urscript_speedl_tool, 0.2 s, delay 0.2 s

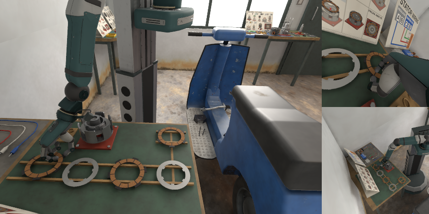R -324 493 411, 11 98 -14, -76 0 -65, 7, tips 18 31 106, 18 62 108, 6 45 63. Base. Camera 499, 2 55 83, 100 -3 0

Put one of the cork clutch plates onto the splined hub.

speedl(in_tool([0.008, -0.001, -0.046, 0.00, 0.00, 0.00]), a=5)
rq_move(255)
set_thumb([0.000, 0.000, 0.000])
set_index([0.000, 0.000, 0.000])
set_middle([0.000, 0.000, 0.000])
set_base([0.000, 0.000, 0.00])
